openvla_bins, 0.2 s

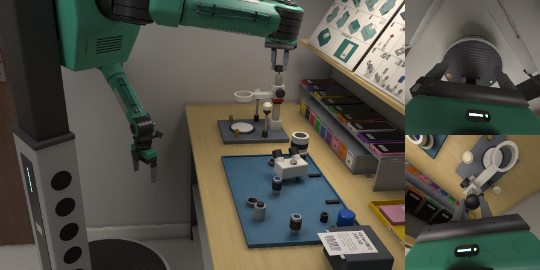R 292 -260 1530, 0 91 42, -87 -20 45, 32. L -234 157 1624, -2 90 43, 68 33 -66, 110. Base. Camera 1494, 2 -90 -43

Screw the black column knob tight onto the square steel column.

130 130 130 132 127 129 2 128 128 128 128 128 128 255 128 128 128
